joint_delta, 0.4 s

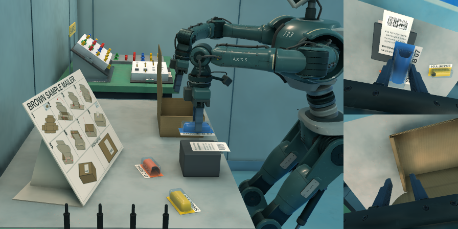R joints 91 32 -92 96 84 -85 62, 505 -117 925, 14 0 -99, -3 100 0, 40. L joints 106 67 -106 84 96 -89 19, 480 443 954, 0 0 -100, -5 100 0, 35. Torso joints 357. Base. Camera 641 1765 1398, -6 -95 -30, -100 5 4

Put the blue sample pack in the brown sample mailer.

R498500499501498503501500 L486444516610507516664498 T502 B500500500
